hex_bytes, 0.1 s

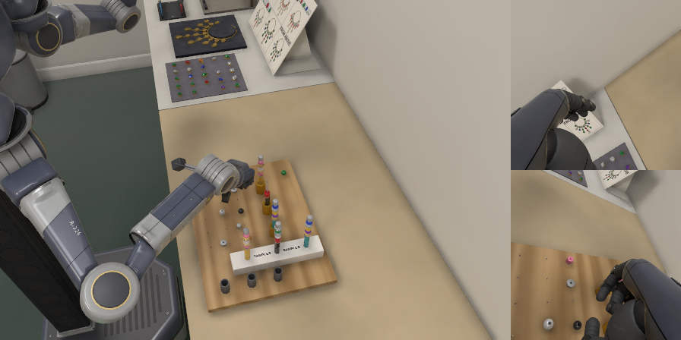R -74 859 698, -2 100 4, 33 -3 94, 12, tips 17 28 107, 17 67 108, 7 43 74, -10 41 66, -22 39 59. L -157 557 1147, 0 100 0, -97 0 -23, 96, tips 15 12 123, 21 -106 124, 4 -106 125, -13 -107 122, -28 -104 102. Base. Camera 974, -1 74 67, 100 1 0

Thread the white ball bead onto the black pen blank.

84E7D38E18007FD7D4E09800800800800800800800800800800800800800800800800800800800800800000800800800800800800800800800800800800800800800800800800
